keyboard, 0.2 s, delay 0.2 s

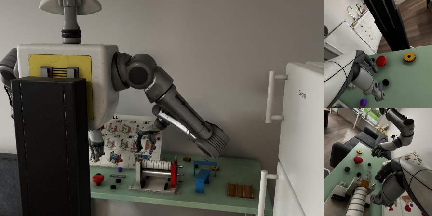R -80 544 1513, -9 100 2, -92 -9 37, 45, tips 14 20 134, 25 81 136, 7 81 135, -11 80 132. L -336 616 1571, 0 100 0, -44 0 90, 19, tips 16 -26 122, 17 -76 123, 7 -47 80, -11 -43 71. Base. Camera 707, 0 21 98, 100 -1 0

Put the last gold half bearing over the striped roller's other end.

R> d17 r2 w20 e8 j1 L> d24 f11 s3 e8 x1
